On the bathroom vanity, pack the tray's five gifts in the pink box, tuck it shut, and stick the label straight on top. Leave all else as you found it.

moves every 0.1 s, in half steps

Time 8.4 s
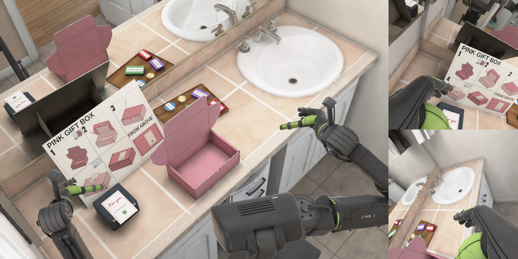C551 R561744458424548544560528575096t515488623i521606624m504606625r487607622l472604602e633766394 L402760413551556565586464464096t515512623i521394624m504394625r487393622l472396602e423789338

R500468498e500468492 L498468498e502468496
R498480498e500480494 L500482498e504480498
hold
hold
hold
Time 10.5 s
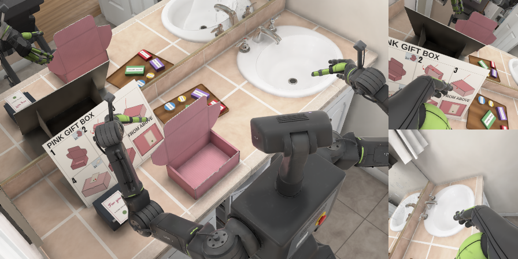C551 R594741511427548549566528570096t515488623i521606624m504606625r487607622l472604602e661762440 L433757478556556561583464458096t515512623i521394624m504394625r487393622l472396602e449784401

B516449490
B514455492
B513462493
B510469494
B508477495
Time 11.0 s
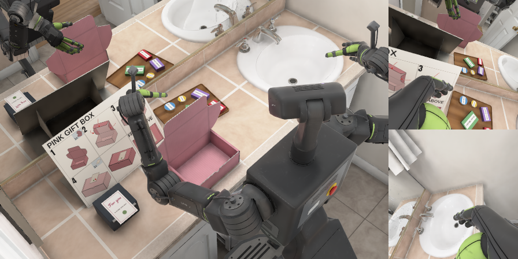C551 R609741531429548551568528568096t515488623i521606624m504606625r487607622l472604602e674761459 L447757503557556559582464455096t515512623i521394624m504394625r487393622l472396602e460785425

B505486498
hold
hold
hold
hold
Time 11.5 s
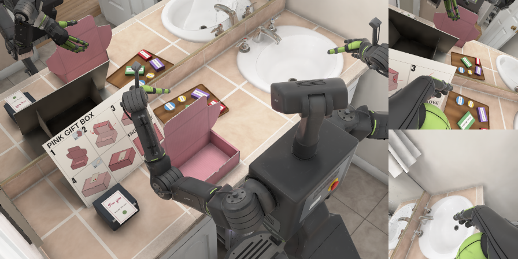C551 R610740533429548552568528568096t515488623i521606624m504606625r487607622l472604602e676761462 L448757506558556560582464455096t515512623i521394624m504394625r487393622l472396602e462785429

hold
hold
hold
hold
hold
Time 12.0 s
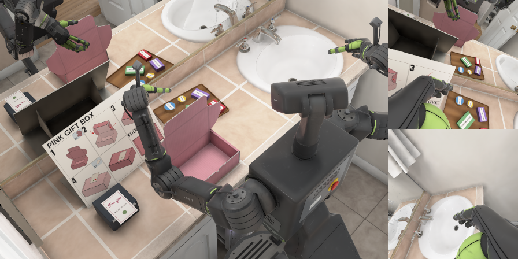C551 R611740534429548552568528568096t515488623i521606624m504606625r487607622l472604602e676762461 L449757507558556559582464455096t515512623i521394624m504394625r487393622l472396602e462784429

hold
hold
Rr500498500
Ri501500500m501500500r500475500l501490505
Ri502500500m502500500r501445484l504460505
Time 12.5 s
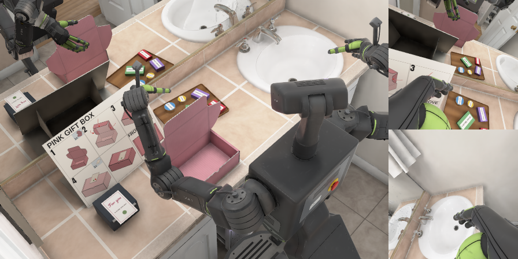C551 R611740534429548552568528568096t515488623i521606624m504606625r487600622l472603603e676762461 L449757507558556559582464455096t515512623i521394624m504394625r487393622l472396602e462784429

Rr502440459l507438484
Ri502500500r503461446l506447457
Rr502486464l503474456
Rl500497472
Rr500500498l500500493
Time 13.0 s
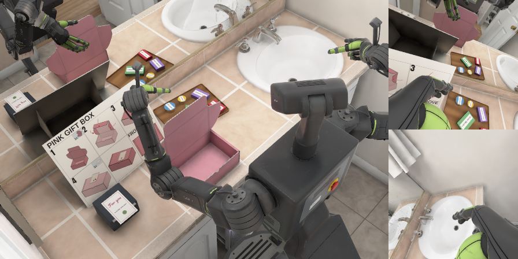C551 R611740534429548552568528568096t515488623i524605624m506606625r490540570l478538564e676762461 L449757507558556559582464455096t515512623i521394624m504394625r487393622l472396602e462784429

Rr500501496l500501496
Lr500503501
Rr500500498l501500498 Li501500500m501500500r500525500l501510505
Rr500500499l501500499 Li502500500m502500500r501555484l504540505
Lr502560458l507562484
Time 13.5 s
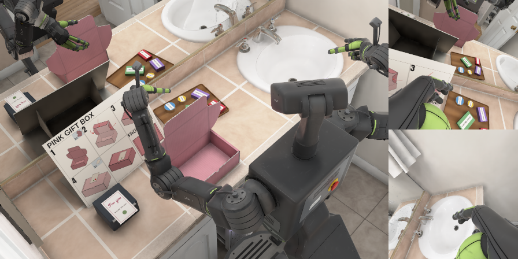C551 R611740534429548552568528568096t515488623i524605624m506606625r490540567l479539560e676762461 L449757507558556559582464455096t515512623i522395624m505394625r488421621l473409608e462784429

Li502500500r502539446l506553457
Lr502514464l503526456
Lr501502487l500503472
Lr500500498l500500493
Lr500499496l501499496
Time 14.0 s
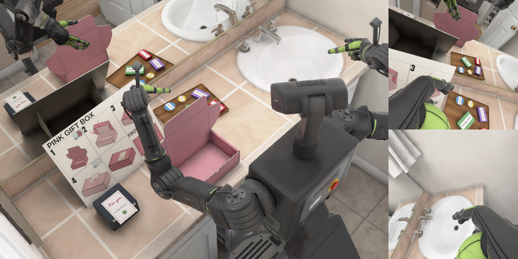C551 R611740534429548552568528568096t515488623i524605624m506606625r490540566l479539560e676762461 L449757507558556559582464455096t515512623i524395624m506394625r490460570l478461562e462784429

R496498498
R490496500500496502500 Lr500500498
R482496500498492504500e502496504 Lr500500499l500500499
R472496499498490508500e500490506
R464494501498488510500e500486510
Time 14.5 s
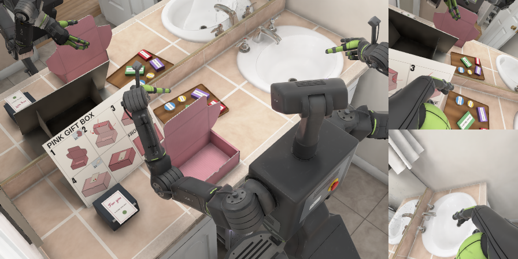C551 R607740534425546548564531570096t515488623i524605624m506606625r490540566l479539560e676760463 L449757507558556559582464455096t515512623i524395624m506394625r490460566l479461560e462785429

R454492501496484512500e502480512
R448492499494482516500e500480516
R440492497492480520500e500480518
R434490495490476522500e500480522
R428488493487476526500e500474522
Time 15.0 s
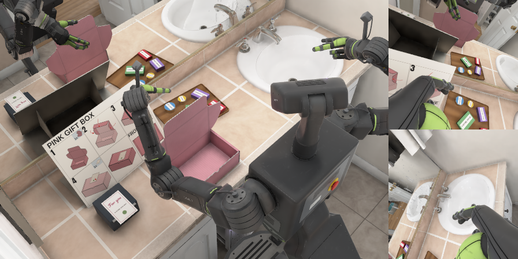C551 R592738533412536530545545577096t515488623i524605624m506606625r490540566l479539560e676755468 L449757507558556559582464455096t515512623i524395624m506394625r490460566l479461560e462784429

R424486490485476530500e498472524
R420484488481474534500e495476534
R420482488475474538500e493474534
R420480488471476539500e491470536
R422476490465480543500e489472540
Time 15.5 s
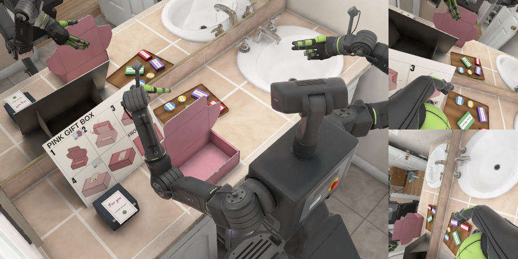C551 R570733530400508504509569572096t515488623i524605624m506606625r490540566l479539560e675747476 L449757507558556559582464455096t515512623i524395624m506394625r490460566l479461560e462784429

R424472492461482547500e487474542
R430470501455486549500e485478546
R436472513451490551500e481478548
R443474525445496553500e479482548
R451480539439502553500e477488550
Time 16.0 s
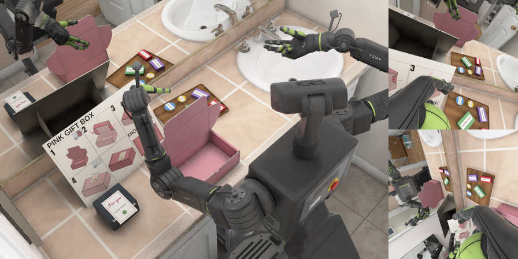C551 R552725533407463500465587535096t515488623i524605624m506606625r490540566l479539560e670741489 L449757507558556559582464455096t515512623i524395624m506394625r490460566l479461560e462784429

R459490553435508553500e471494553
R467502569433514551500e471500553
R474512578431520551500
R482522582429524551500
R488532582429526551500
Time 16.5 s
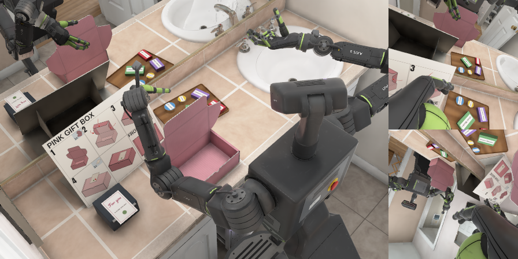C551 R545725554437437546427568492096t515488623i524605624m506606625r490540566l479539560e662741504 L449757507558556559582464455096t515512623i524395624m506394625r490460566l479461560e462785429

R494544578431528551500
R499558574431530551500
R505572566431532551500
R509588558433536549500
R513602548435538545500
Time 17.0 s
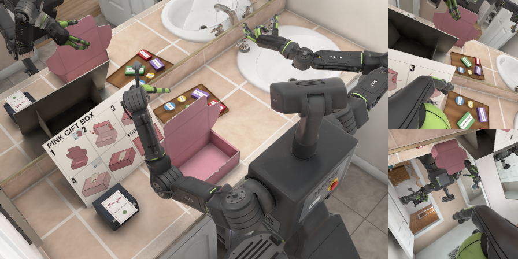C551 R547744576484465592402518490096t515488623i524605624m506606625r490540566l479539560e652750517 L449757507558556559582464455096t515512623i524395624m506394625r490460566l479461560e462785429

R517616538435542543500
R519630526435546541500
R516652520429552535500
R500660520426548523500
R474640517428534511500
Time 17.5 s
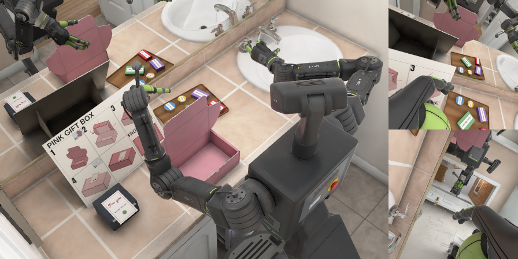C551 R552785585528528592405492531096t515488623i524605624m506606625r490540566l479539560e637763527 L449757507558556559582464455096t515512623i524395624m506394625r490460566l479461560e462785429

R454608511434518505500
R440584501440506505500
R432570489442500507500e432534517
R424560478442498511500
R421550468442496515500
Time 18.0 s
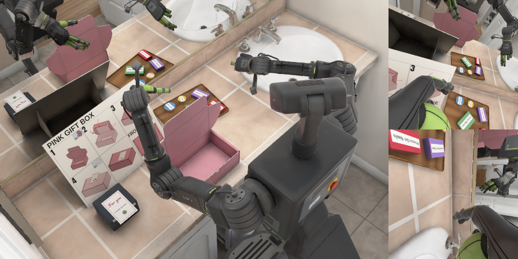C551 R536811584532575558408509539096t515488623i524605624m506606625r490540566l479539560e618773533 L449757507558556559582464455096t515512623i524395624m506394625r490460566l479461560e462785429

R417538458446494517500
R415528450448492517500
R413516446450490519500
R413506444452490521500
R417496442454492523500e440508499
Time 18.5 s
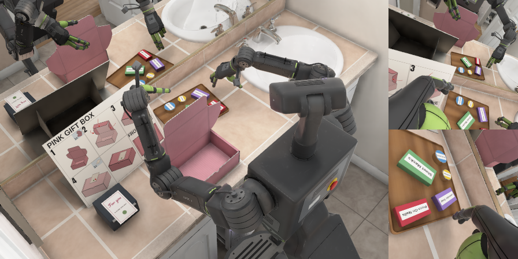C551 R513819570515597517404510527096t515488623i524605624m506606625r490540566l479539560e600778534 L449757507558556559582464455096t515512623i524395624m506394625r490460566l479461560e462785429

R419488442456492523500e444500499
R423482444460492521500e446500497
R429478447462492521500e444504495
R433476449466492519500e448504491
R435476453472490517500e448500491
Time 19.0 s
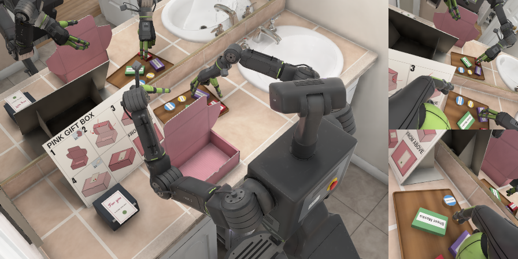C551 R491815554496598480402500517096t515488623i524605624m506606625r490540566l479539560e586778533 L449757507558556559582464455096t515512623i524395624m506394625r490460566l479461560e462784429

R439482457478490516500e450496491
R449494463488488510500e452494491
R459506471500486504500e456490491
R472518481508488498500e462490493
R484518492512490494500e470490493
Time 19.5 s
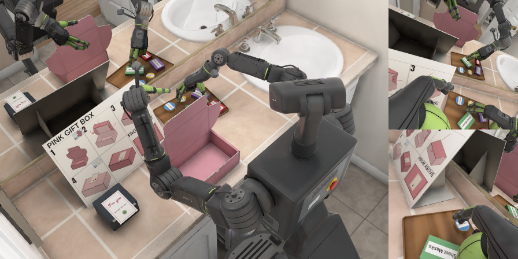C551 R478815546493595471400494506096t515488623i524605624m506606625r490540566l479539560e575776531 L448757507558556559582464455096t515512623i524395624m506394625r490460566l479461560e462785429

R492516496512490494500e480492494
R496512498510492496500
R498506498508496498500
R500504498506498498500
hold
